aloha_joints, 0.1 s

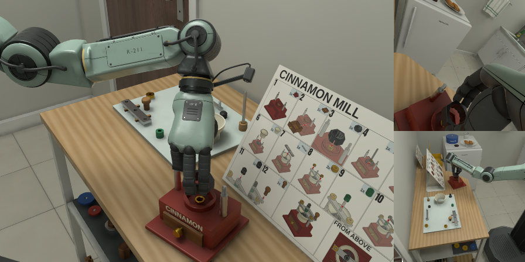R joints 47 58 46 -38 -104 85, 479 -606 132, 0 0 -100, -78 -63 0, 42, tips 20 25 149, 30 86 150, 8 87 150, -13 52 68. Torso joints 588. Base. Camera 47 -1087 668, 55 63 -55, 75 -66 0
[0.817, 1.005, 0.810, -0.662, -1.808, 1.481, 0.37, 0.020, 0.025, 0.149, 0.030, 0.086, 0.150, 0.008, 0.087, 0.150, -0.013, 0.052, 0.068, 0.588, 0.000, 0.000, 0.000]

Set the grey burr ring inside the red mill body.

[0.816, 0.997, 0.784, -0.659, -1.781, 1.506, 0.24, 0.021, 0.046, 0.145, 0.029, 0.076, 0.148, 0.008, 0.076, 0.147, -0.013, 0.052, 0.068, 0.588, 0.000, 0.000, 0.000]
